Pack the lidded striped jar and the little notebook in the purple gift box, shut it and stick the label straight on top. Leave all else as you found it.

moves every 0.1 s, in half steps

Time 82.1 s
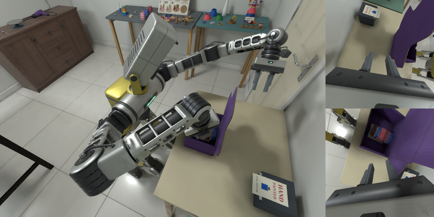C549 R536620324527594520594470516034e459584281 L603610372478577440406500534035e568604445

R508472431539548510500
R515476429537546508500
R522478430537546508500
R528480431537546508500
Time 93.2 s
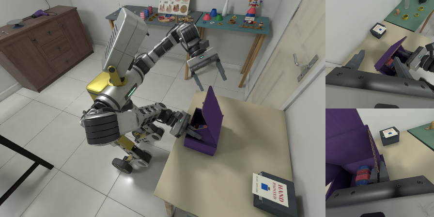C549 R540641335584538461457503410003e458579309 L550592364538565434410543490082e524585468

L527476455530556489500
L533500454528552488500
L528524461522542489500
L515540476515530493500
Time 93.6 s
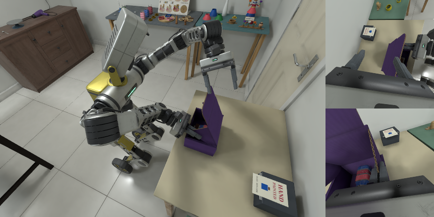C549 R540641335584538461457502410003e458579309 L556594355520575437417547529082e527587451

L498542492510516498500
L478536505505506505500
L470534513505500513500
L468538513509500521500
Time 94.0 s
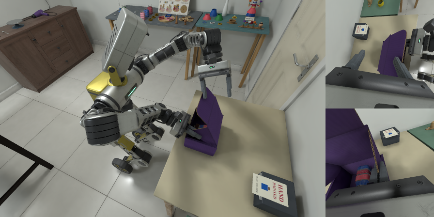C549 R540641335584537461457503410003e458580309 L551602356512579440415540535082e529590452

L474544512511500524500
R500500498500500502500 L479548509512500526500
R502500498 L487550507512500526500e509514492
L491552504511500524500
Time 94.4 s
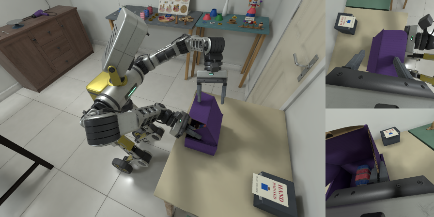C549 R540641335585537462458503409003e458580309 L548610357499584445410523537082e530593451

L496552501511500524500
L502552500511500524500
L505546497511502524492
L507542496511502524500
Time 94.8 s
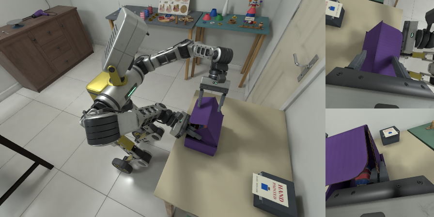C549 R540642335584538461457502410003e458580309 L548621357481586453408501539074e532598446

L509536496511500524500
L505530497512500526500
L503524497511500522500
L506518499508498517500
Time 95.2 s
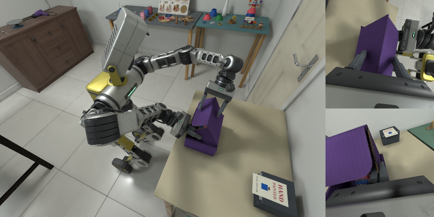C549 R540642335584538461457502410003e458579309 L549626357465585460410482539074e533602438

L504510499506498509500
hold
hold
hold
R498498498500500498532 L502506500
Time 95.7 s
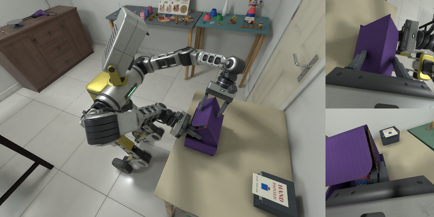C549 R540642335584538461457502410003e458579309 L549627357463584461410479538074e532603436

R495498495
R487500499503500503500
R479508507504500509500
R469510517507500515500e482486502
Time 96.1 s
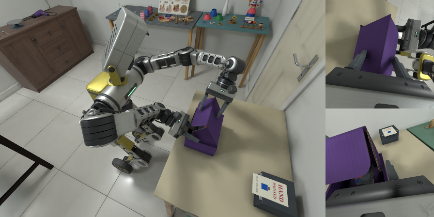C549 R537642335583541461457502410035e457579308 L549627357463584461410479538074e532603436

R460510521511500520500e476482503
R461508519510498518500e477486499
R470508515507498515500e484490499
R485506507e494496501
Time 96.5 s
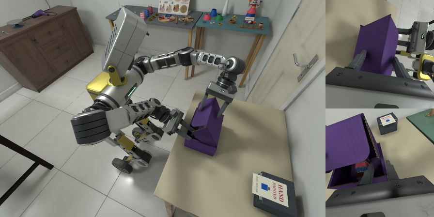C549 R529644339577553465457503410035e452576308 L549627357463584461410479538074e532603436

Re498500500
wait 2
R500500500
hold
R494500489502498508500
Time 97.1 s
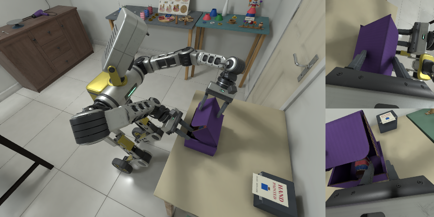C549 R529644339577554465457503410035e452576308 L549627357463584461410479538074e532603436

R483498469506494519500
R475496448510486527496e426538424 L502506500500500498495
R468492435513476532500e404564406 L502508500496500493500
R475492432522472526500e401580413 L498514502494498481494
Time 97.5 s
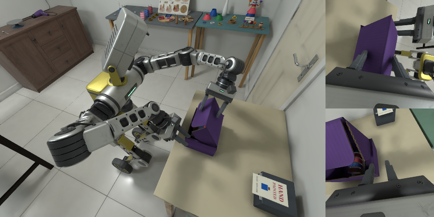C549 R524643329568570477466502406031e437583294 L549628357465585460410481539069e533603437

R493488432531476512500e415590428 L493524506486498464500
R517496435540486497500 L489532506482500455500
R545506441550498485500 L485536507480500453500
R564512447557506480500 L483536508480500453500
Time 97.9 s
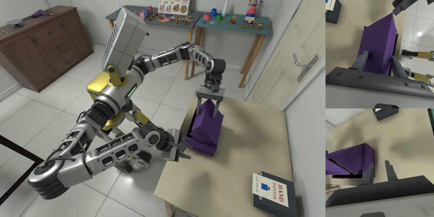C549 R527642316569572506477530408031e423601282 L546633358491586449409513538064e535604453

R573514451558510477500 L484540510482500457500
R578512453560510477500 L484536510490500472508e495496542
R582510452560510477500 L482530510499500494500
R581508450558510477500 L481524508508500519500
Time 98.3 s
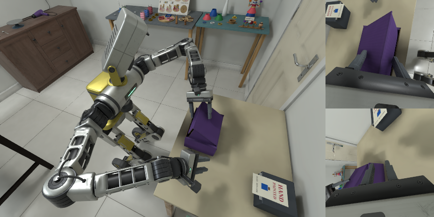C549 R543645305581551529479571433031e428613279 L543640360509581442414535536073e534603463

R577508449558510477500 L481522508517500541500
R570510444560510477500 L487520505524500552500
R562514436560510477500 L490520502524502552500
R555518433557508478500 L494518501518502543500
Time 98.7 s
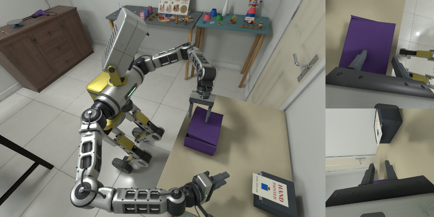C549 R558647292590522539489595472031e438632279 L540644361481587454408501539072e536608456

R554520435549508479500 L496512501512500528500
R550518448535506484500 L498508498507500513500
R542512468521504491500
R530506487 L498504500501500504500
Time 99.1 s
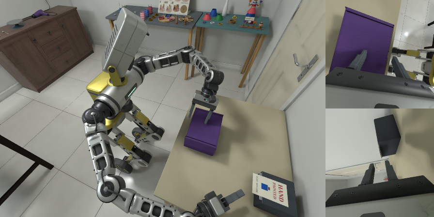C549 R568650281592501539499600498031e451645286 L540646361471586458408488538072e536610453

R513502495502502500500
hold
hold
R500502502
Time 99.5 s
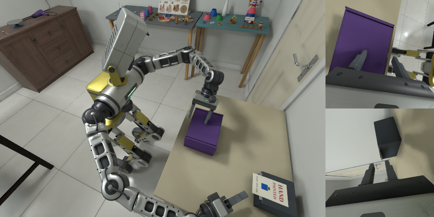C549 R570651280593500538500600500031e453645287 L540646361470586458408487538072e537610453

hold
hold
R502502500
hold
hold
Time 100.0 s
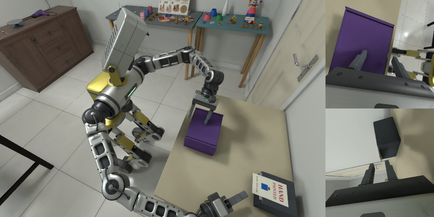C549 R571651280593500538500600500031e453645287 L540646361470586458408487538072e537610453

hold
R516500507 L500478500
R534500515 L503454503502502500460
R545500519 L517436515505502495460
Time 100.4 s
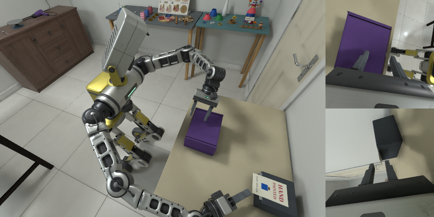C549 R575651283593500538500600500031e457645289 L540640362471586459409487539045e536608452

R547500517 L535434529510502490460
R540502514 L560448550515500483469
R529500512 L581466571518500478500
R518500506 L589478579518502480500e490474512
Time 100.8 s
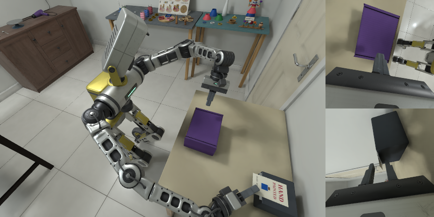C549 R583651285593500538500600500031e467643296 L554630374482594469408495538000e534601452

R509500504500500500470 L583482574515502483500e492478510
L565488556510502488500
L543494536507500492500
L520498518
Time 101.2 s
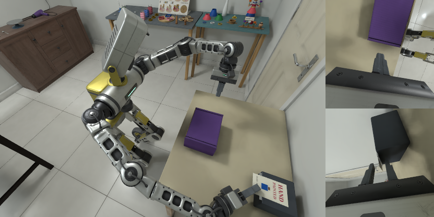C549 R584651286593500538500600500031e469643298 L567627385489596476408500539000e533598453

L505498505502500498500
hold
hold
hold
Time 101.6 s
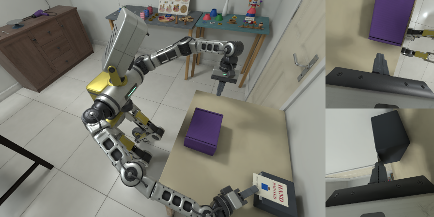C549 R584651286593500538500600500000e469643298 L567627385490597476408500539000e532598454

hold
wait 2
R500498498 L502502500
hold
hold
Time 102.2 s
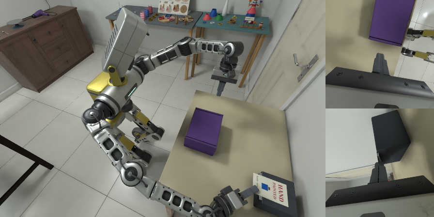C549 R584651286592500538500600500000e469643298 L567627385490597476408500539000e533598453

hold
R498494498
R496484499
R494470501
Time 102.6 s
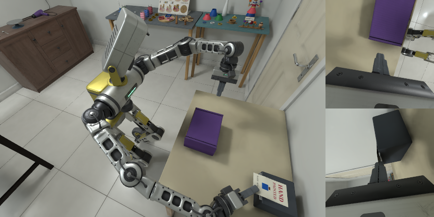C549 R583649286593500538500600500000e468642297 L567628385490597476408500539000e533598453

R493458504
R488446513
R478438523
R467444544
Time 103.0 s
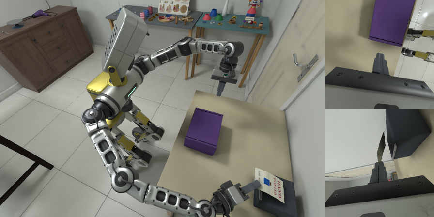C549 R581640287593500538500600500000e461638290 L567628385490597476408500539000e533598453

R455458565
R445472586
R436482602
R430486611
